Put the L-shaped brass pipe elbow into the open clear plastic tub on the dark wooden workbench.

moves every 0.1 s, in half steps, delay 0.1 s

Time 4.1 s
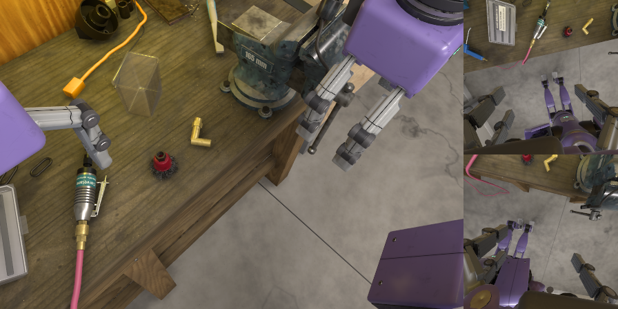C560 R538584311500600500570500571128e618549310 L455574276500600500570500571128e435547201

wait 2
R501500502
R503502505499504502500
R505504510499506504500e512510503
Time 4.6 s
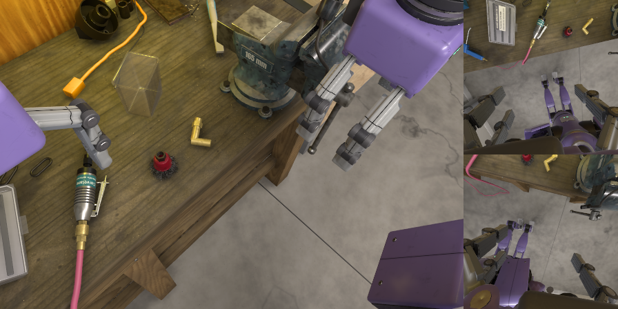C560 R538584311500600500570500571128e618549310 L455574276500600500570500571128e435547201

R506506514498506506500e514512502
R508508517496508505500e517516507
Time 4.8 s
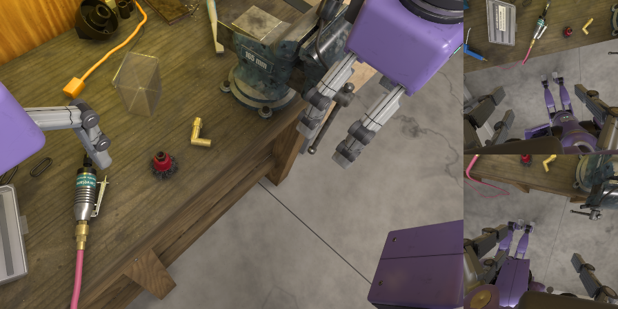C560 R538585313498600499572502569128e620551311 L455574276500600500570500571128e435547201

R508510521496510505500e518522509
R510512524496512507500e520526510
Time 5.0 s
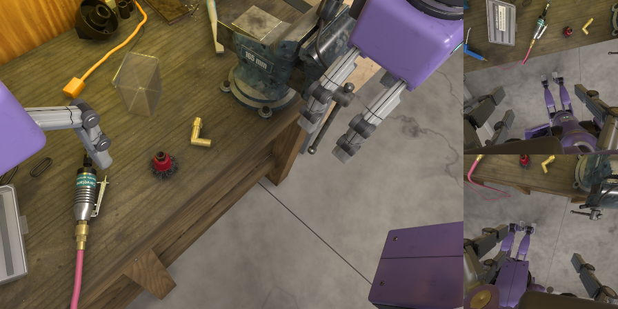C560 R539586315496600498575505567128e622553312 L455574276500600500570500571128e435547201

R509516526495512509500e521530512
R507518525495512509500e520532516
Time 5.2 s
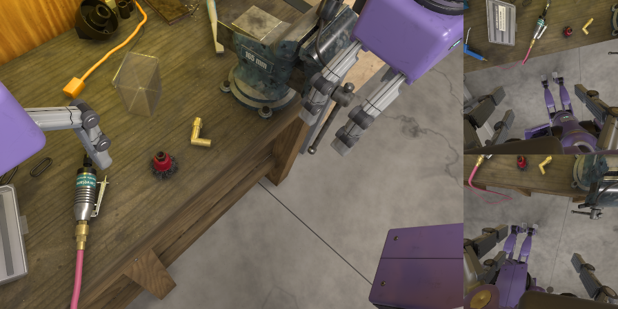C560 R540587318492600496577508563128e624556313 L454574276500600500570500571128e435547201

R505522526493512508500e517534520
R503526526491512508500e515536521
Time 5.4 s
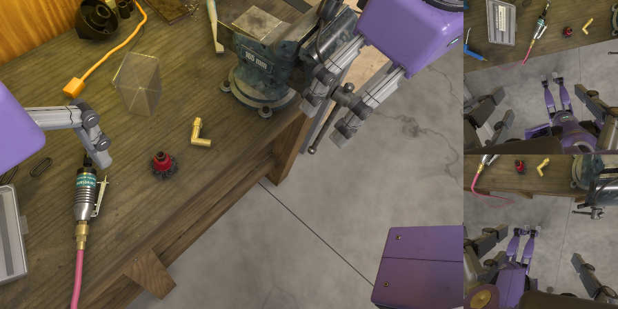C560 R541589320489599495580512559128e626560316 L455574276500600500570500571128e435547201

R499528525491510508500e512540524
R495532524491510508500e509542528
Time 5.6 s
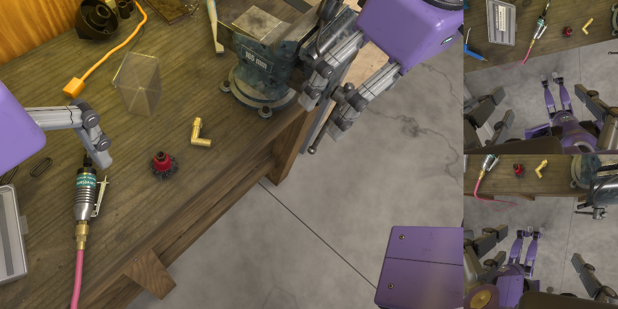C560 R541593323485599492582517555128e628565318 L455574276500600500570500571128e435547201

R489534522490510507500e504542530
R482536518490508505500e496542534
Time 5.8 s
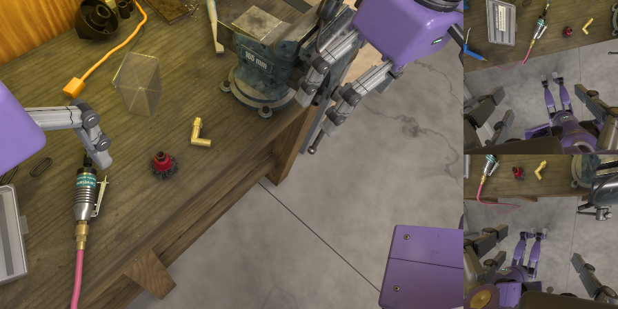C560 R540596326481598489583522551128e629570322 L455574276500600500570500571128e435547201

R477538514491506504500e489540536
R472540509491504502500e485538537
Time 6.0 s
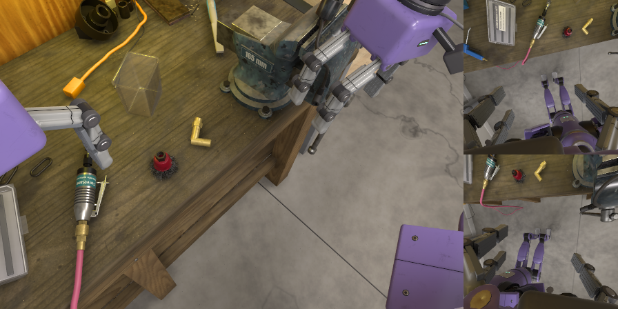C560 R538600328479597485584525548128e627574326 L455574276500600500570500571128e435547201

R468540503491502502500e478536539
R463538500494502500500e472530538
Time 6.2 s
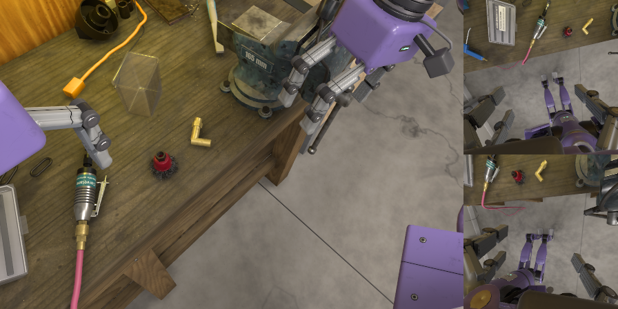C560 R535605328478596482585528546128e625578330 L455574276500600500570500571128e435547201

R457536496496500499500
R457536490495500496500
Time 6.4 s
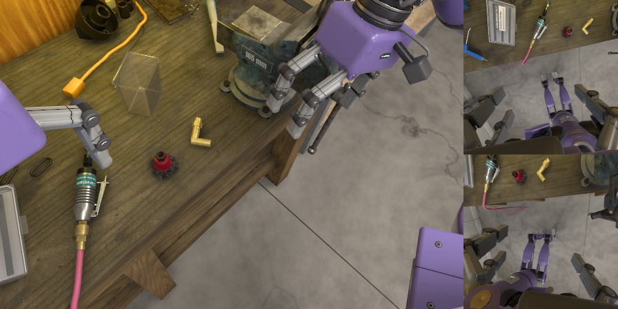C560 R531609328478595480585529544128e621581334 L455574276500600500570500571128e435547201

R458532486497498497500e460512530
R459530484499496496500e459500526
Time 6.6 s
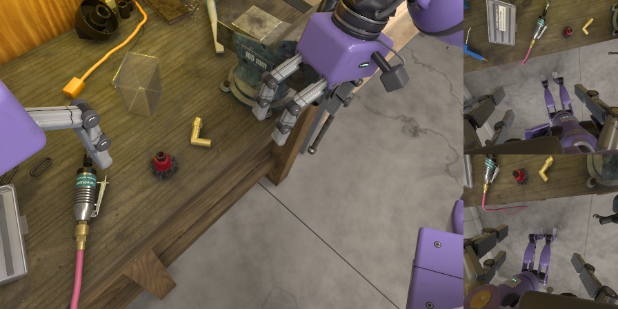C560 R526613327480595478585528544128e617582338 L455574276500600500570500571128e435547201

R459528482502496494500e453492524
R462526481504498493500e455488520
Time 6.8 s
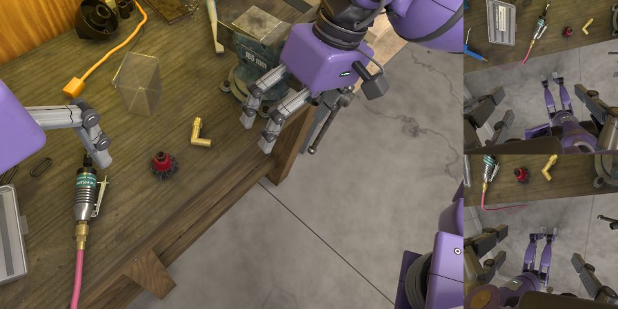C560 R523615326481596477585527545128e614582339 L455574276500600500570500571128e435547201

R466524482506498493500e454484516
R470522483509496492500e459480513
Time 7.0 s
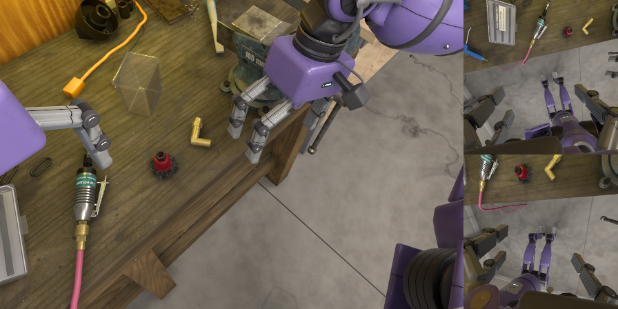C560 R517619323485597479585523547128e606580342 L454574276500600500570500571128e435547201

R474520482509498492500e460476509
R477516485509498492500e465472504
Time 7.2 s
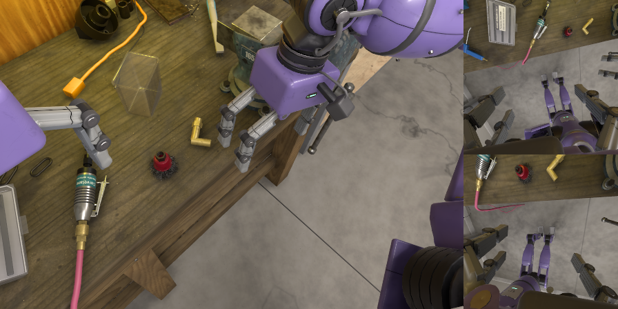C560 R514621321489598482585518549128e602577343 L455574276500600500570500571128e435547201

R481514488510498493500e468470501
R486512492510500493500e469472499
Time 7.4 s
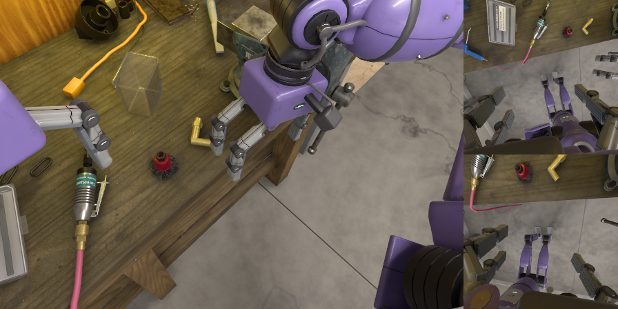C560 R512622320491598484586515549128e599576344 L455574276500600500570500571128e435547201

R490510493510500495500e476474497
R493508496510500495500e479472494
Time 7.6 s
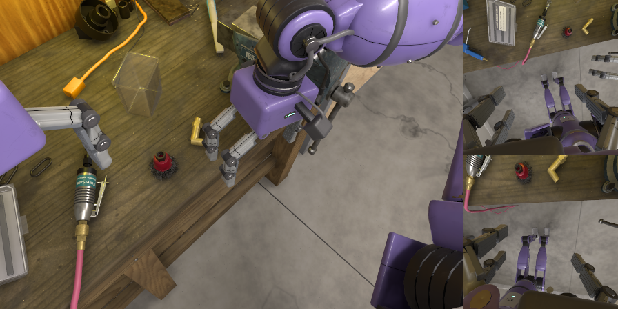C560 R510624319495599489586510550128e595571343 L455574276500600500570500571128e435547201

R495506496510500495500e483472493
R494504498509500496500
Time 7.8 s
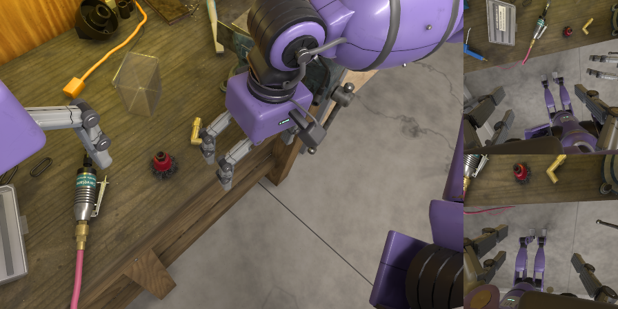C560 R510625318497600492586507550128e594569343 L455574276500600500570500571128e435547201

R496504501509502496500e487480494
hold
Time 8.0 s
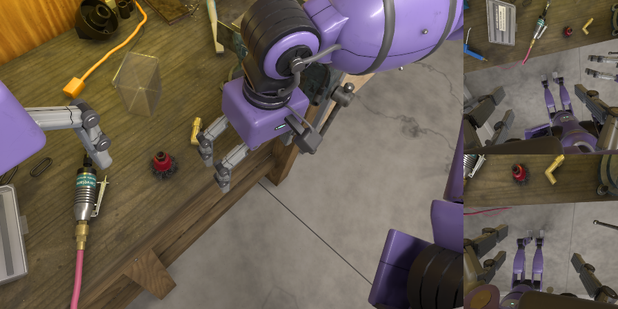C560 R509625318498600497586503550128e591566342 L455574276500600500570500571128e435547201

R500502500504500499500
R500502500504500499500e497492497
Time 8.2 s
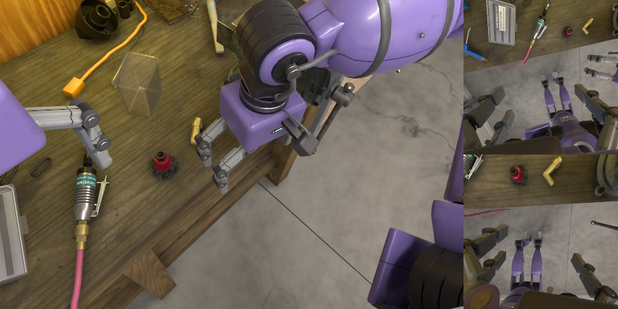C560 R509626318499600499587501550128e590565342 L454574276500600500570500571128e435547201

R500500500502500499500e497490495
hold
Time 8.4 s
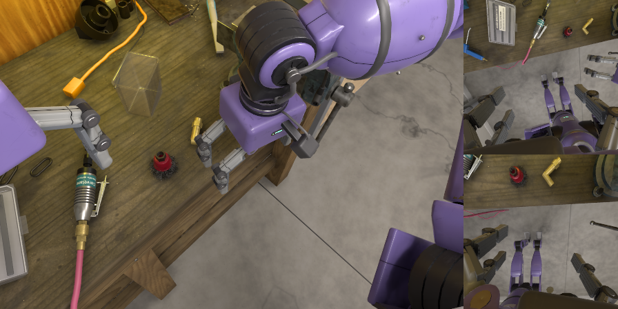C560 R509626318500600500587500550128e590564341 L455574276500600500570500571128e435547201

R500500500
hold
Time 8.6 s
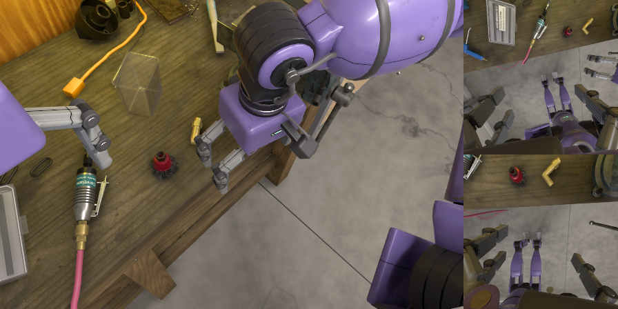C560 R509626318500600500587500550128e590564341 L455574276500600500570500571128e435547201

hold
R492506512500500500460
R481512528500500500460e485520514
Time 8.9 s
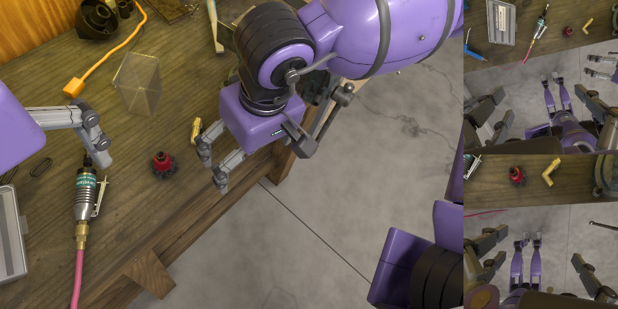C560 R509626318500600500587500550128e590564341 L455574276500600500570500571128e435547201

R464522552500500500460e470532523
R452532571500498500460
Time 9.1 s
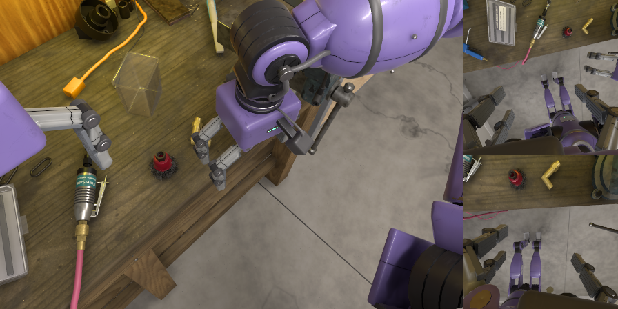C560 R507627321500600500587500550126e588566342 L455574276500600500570500571128e435547201

R445536582500498500460
R442536585500498500460
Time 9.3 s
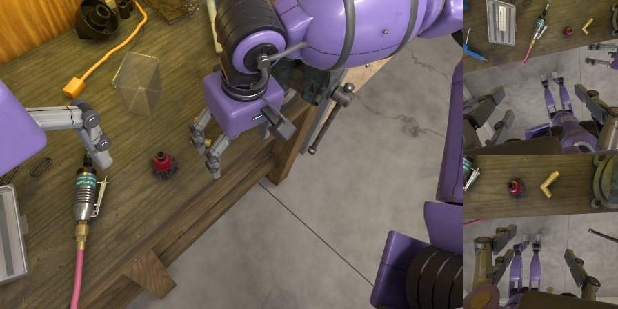C560 R500631331500600500586500551088e582570346 L455574276500600500570500571128e435547201

R439538586502500501460
R442542585501500502462e445514509
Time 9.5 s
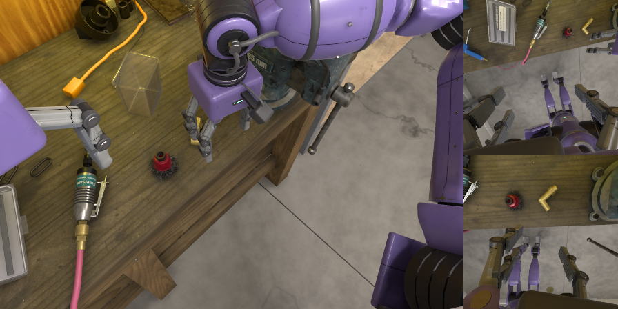C560 R494635340501600499586500551067e576572347 L455574276500600500570500571128e435547201

R449558575e452518509
R459572561e455526510
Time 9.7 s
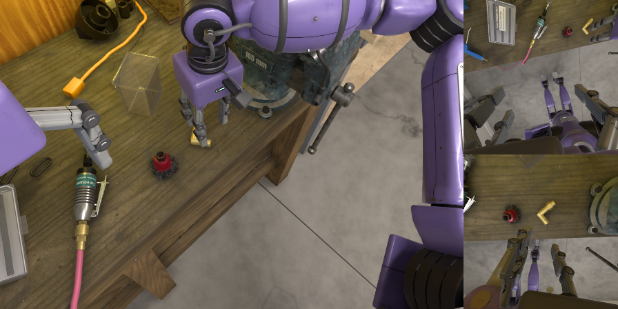C560 R488640349501600499586500551038e570574348 L455574276500600500570500571128e435547201

R474578540502498501500e468528509
R488570521
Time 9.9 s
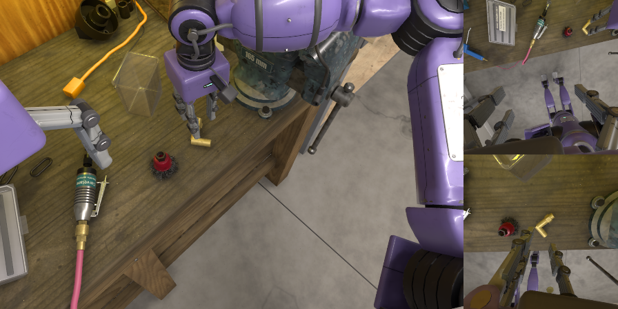C560 R484649355501600499586500551038e566577349 L455574276500600500570500571128e435547201

R494550507
R499532502
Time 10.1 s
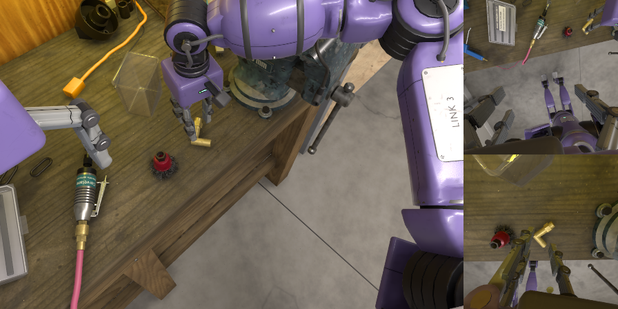C560 R483656356501600499586500552038e565580350 L454574276500600500570500571128e435547201

R500514500
hold
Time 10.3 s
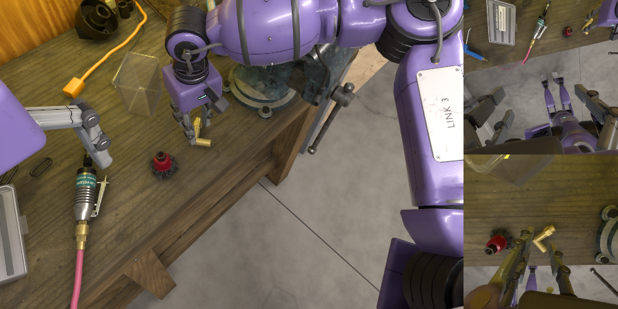C560 R483659356501600499586500552038e565580350 L455574276500600500570500571128e435547201

hold
R501514496500504500500
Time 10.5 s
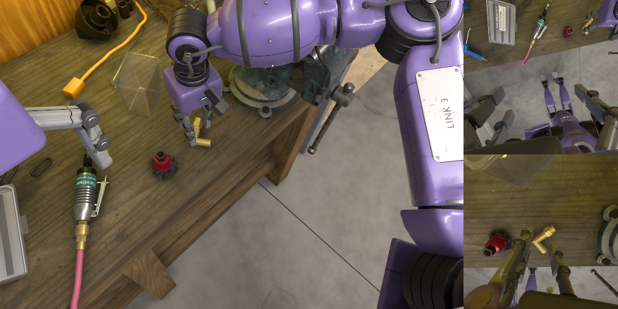C560 R482659356500600500586500552038e565580350 L455574276500600500570500571128e435547201

R503528497500506500500
R502534499
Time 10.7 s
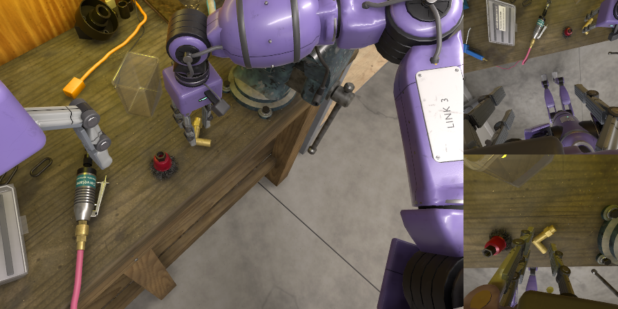C560 R483661356500600500586500550038e565581350 L455574276500600500570500571128e435547201

R500532500
R501528498
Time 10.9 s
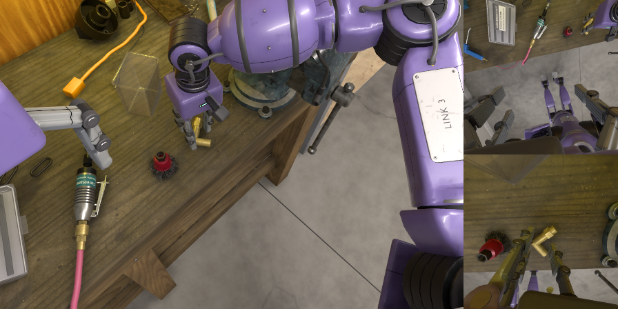C560 R483664356500600500587500549038e564582351 L455574276500600500570500571128e435547201

R498520499
R500512500
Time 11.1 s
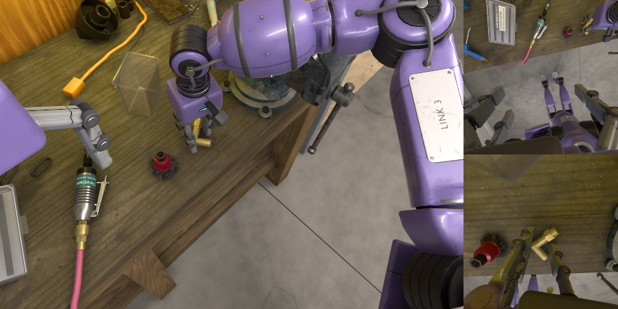C560 R483667356500600500587500550038e564583351 L455574276500600500570500571128e435547201

hold
hold
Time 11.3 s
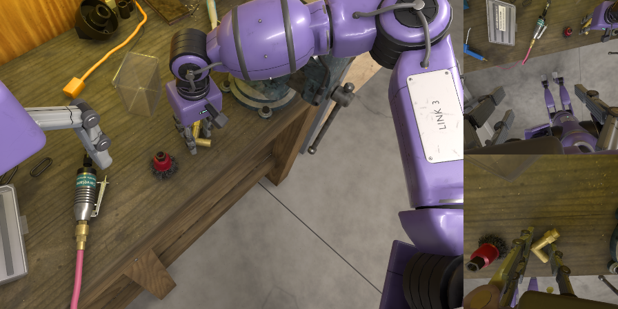C560 R483668356500600500587500550038e564584351 L455574276500600500570500571128e435547201

R500498500500502500462
hold
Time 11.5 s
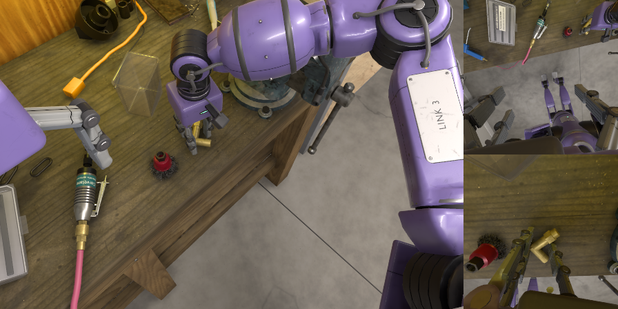C560 R483668356500600500587500549038e564584351 L455574276500600500570500571128e435547201

hold
hold
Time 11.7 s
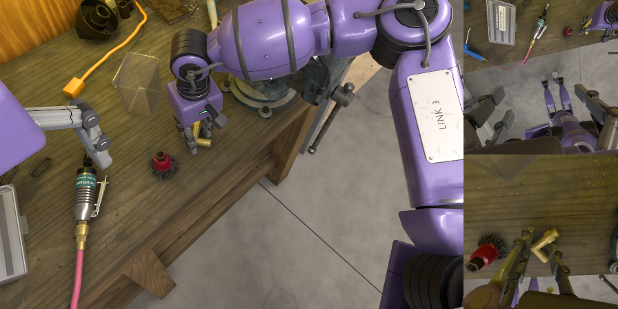C560 R483668356500600500587500549024e564584351 L455574276500600500570500571128e435547201

hold
hold
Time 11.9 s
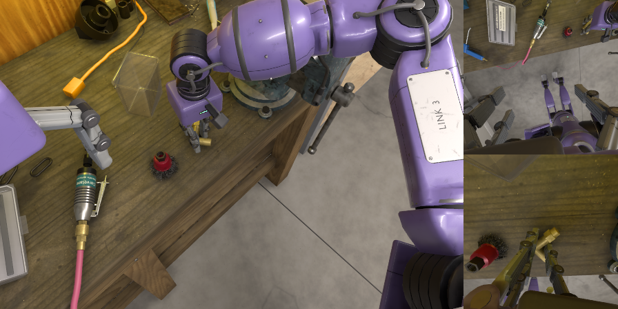C560 R483668356500600500587500549019e564584351 L455574276500600500570500571128e435547201

hold
hold
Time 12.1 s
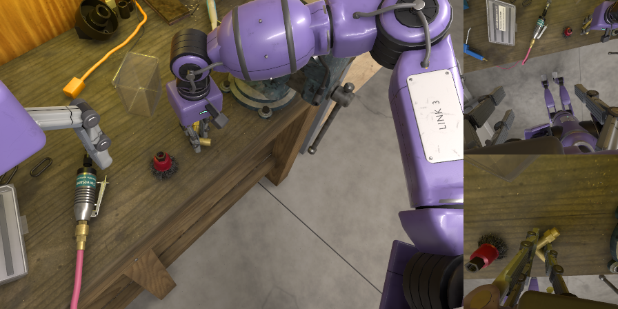C560 R483668356500600500587500549018e564584351 L455574276500600500570500571128e435547201

R500484500
R498460501e502480494
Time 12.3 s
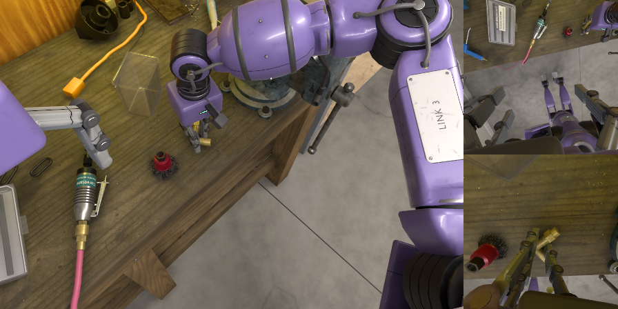C560 R483668356501600499587500549018e564584351 L455574276500600500570500571128e435547201

R490426505502504501500e501466490
R482402513502510501500e495464488
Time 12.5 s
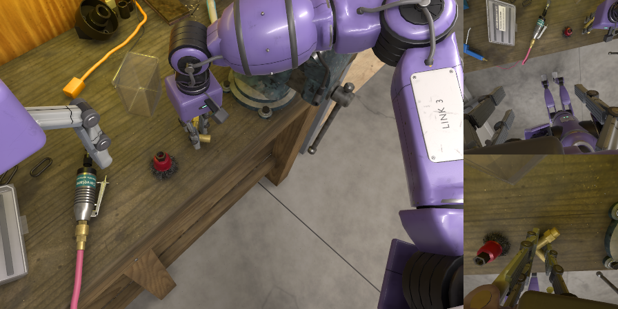C560 R482660356500600500588500548018e564580350 L455574276500600500570500571128e435547201

R464396525499522502500e472468488
R445406538499532502500e450474485
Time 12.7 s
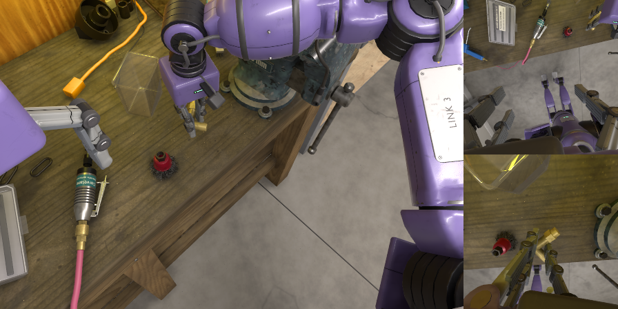C560 R479648359499600500591501541018e562577349 L455574276500600500570500571128e435547201

R427428551499542502500e424482482
R416450559501550502500
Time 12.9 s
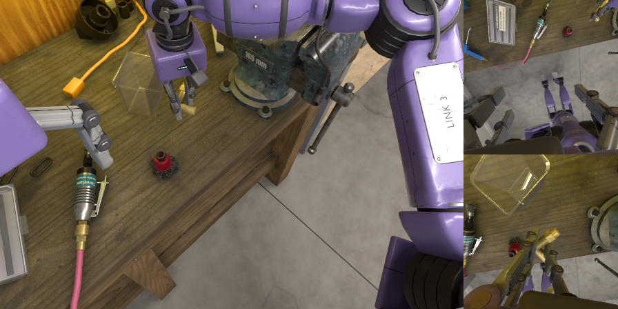C560 R473641363499600499595501531018e559575348 L455574276500600500570500571128e435547201

R411464562501552502500
R413470562503552503500
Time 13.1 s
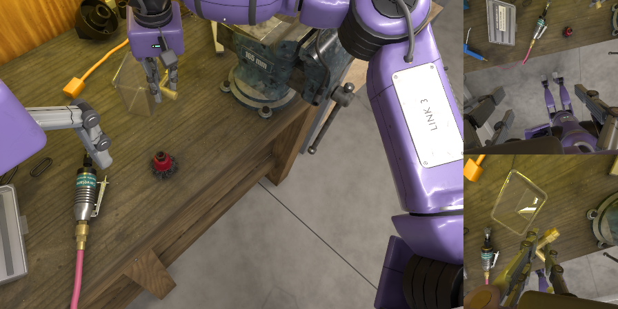C560 R461636371498600499600502507018e542575344 L455574276500600500570500571128e435547201

R423482557503548503500
R437494546503538503500
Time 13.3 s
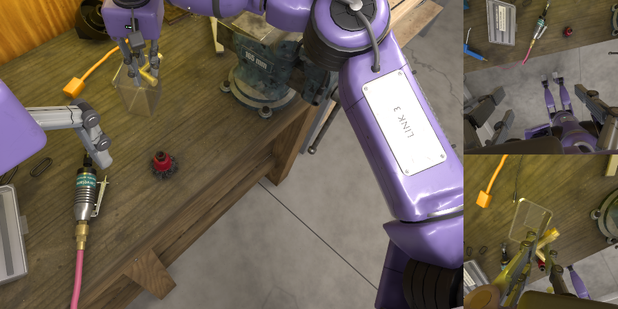C560 R453633377497600499599503488018e530578339 L455574276500600500570500571128e435547201

R460510530502524501500
R481516515502512501500
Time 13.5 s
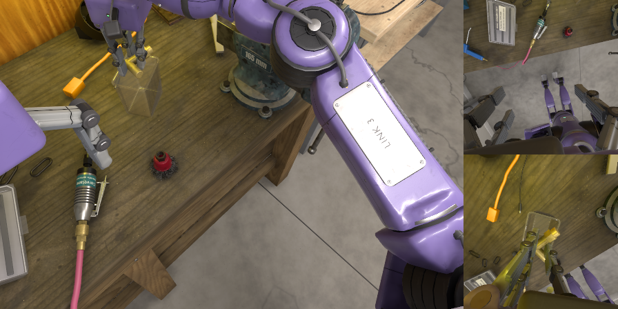C560 R448633380497600499598503480018e524580337 L454574276500600500570500571128e435547201

R496514507
hold
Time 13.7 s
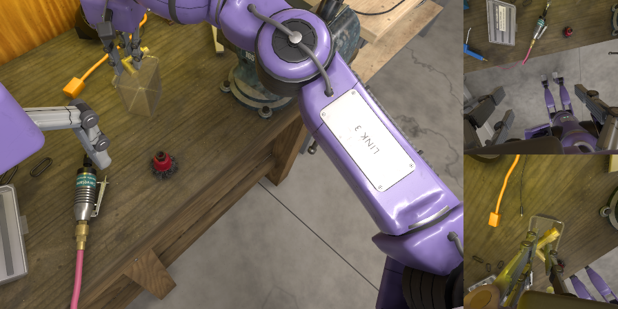C560 R447635381497600500597503477018e519583335 L454574276500600500570500571128e435547201

hold
hold
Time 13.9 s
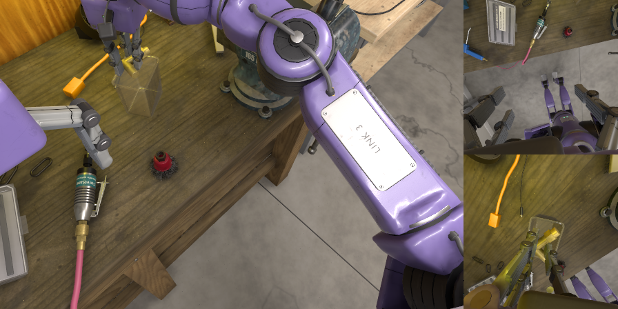C560 R447635381496600500597504477018e519583335 L455574276500600500570500571128e435547201

R498514499
R499528498
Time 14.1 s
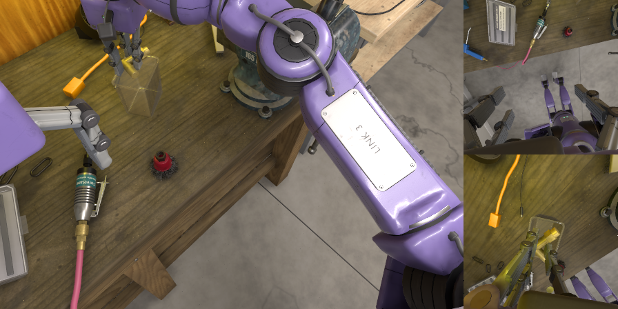C560 R447636381496600500597504477018e520583335 L454574276500600500570500571128e435547201

R499546498
R500558500500498500500
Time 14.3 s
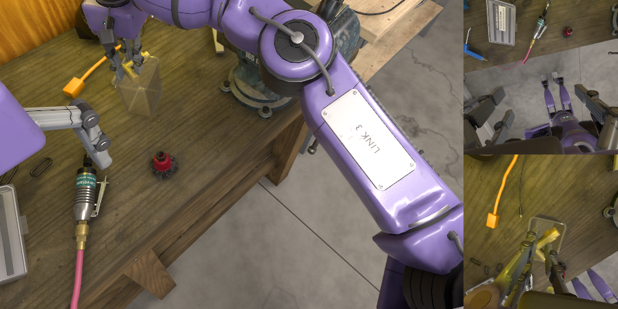C560 R447641381496600500597504477018e521585336 L455574276500600500570500571128e435547201

R502568501
R502568501
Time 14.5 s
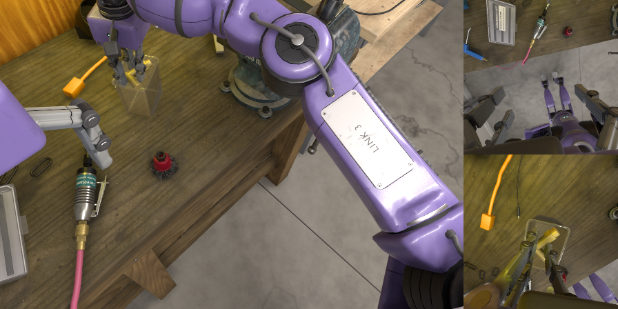C560 R447647381497600500597503478018e521586337 L455574276500600500570500571128e435547201

R502564499
R502556499
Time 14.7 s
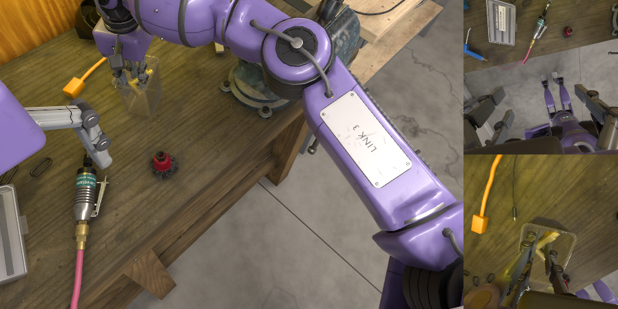C560 R447656381497600500597503478018e523591339 L455574276500600500570500571128e435547201

R500542500e503510505
R500530500500500500510
